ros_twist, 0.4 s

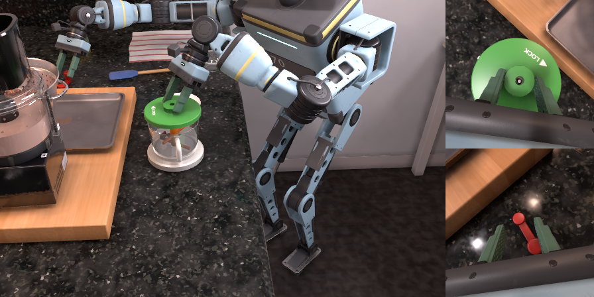R 668 -533 55, 61 22 -76, 34 -94 0, 46. L 631 52 171, 55 -6 -83, -14 -99 -2, 47. Base. Camera 1238 913 801, -54 -59 -60, -74 67 0

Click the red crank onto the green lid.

right_twist: {linear: {x: 0.053, y: 0.026, z: -0.074}, angular: {x: 0.00, y: 0.00, z: -0.04}}
right_gripper: {position: 0.046}
left_twist: {linear: {x: -0.001, y: -0.003, z: -0.058}, angular: {x: 0.01, y: -0.01, z: 0.00}}
left_gripper: {position: 0.037}
cmd_vel: {linear: {x: 0.000, y: 0.000}, angular: {z: 0.000}}
